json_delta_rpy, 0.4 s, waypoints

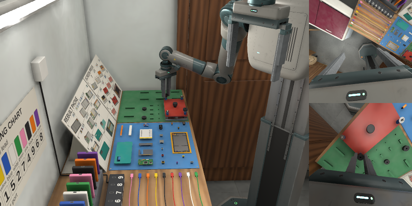R 117 -656 68, 0 0 -100, 100 3 0, 25. L 500 153 562, 0 0 -100, 0 -100 0, 128. Base. Camera 1152 577 843, -54 -70 -46, -79 62 -2

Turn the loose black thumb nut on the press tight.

{"right": {"position": {"x": -1.1, "y": 0.5, "z": -0.8}, "rotation": {"roll": -0.1, "pitch": 0.1, "yaw": -52.2}, "grip": 0.17}, "left": {"position": {"x": -0.6, "y": -0.4, "z": 0.1}, "rotation": {"roll": 0.0, "pitch": -0.1, "yaw": 0.0}}, "base": {"forward": 0.1, "left": 0.0, "turn_left": 0.0}}
